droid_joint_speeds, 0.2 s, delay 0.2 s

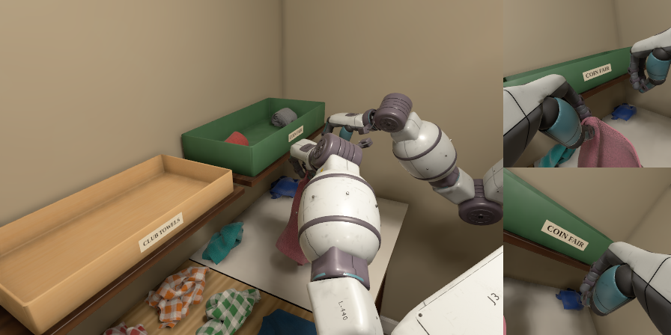R joints 27 19 -22 131 -15 -95 37, 628 -183 1119, 40 -13 -91, 86 -28 42, 0, tips 21 52 151, 30 67 153, 6 68 153. L joints 44 43 -47 126 30 -55 56, 610 5 1106, 24 -47 -85, -89 24 -38, 0, tips 22 -49 152, 30 -68 154, 6 -67 153. Torso joints 569. Base. Camera 200 774 1518, 57 -71 -41, -79 -61 -5

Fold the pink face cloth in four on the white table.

[0.00, 0.00, 0.00, 0.00, 0.00, 0.01, 0.00, 1.00, -0.001, 0.014, -0.004, 0.000, -0.016, -0.002, 0.000, -0.015, -0.002, 0.00, 0.00, 0.00, 0.00, 0.00, 0.00, 0.00, 1.00, 0.000, 0.000, 0.000, 0.000, 0.000, 0.000, 0.000, 0.000, 0.000, 0.000, 0.000, 0.000, 0.00]
